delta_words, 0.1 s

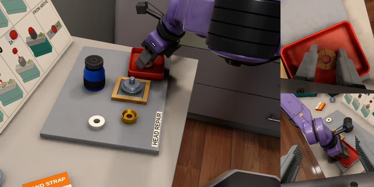R 171 260 850, -54 50 -68, -79 -2 62, 94. L 48 533 789, -37 88 29, 61 0 79, 34. Base. Camera 570, 4 64 77, 100 -6 0

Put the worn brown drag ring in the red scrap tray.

R right 0 L down 1 tipaway 0 open 10 B500500500
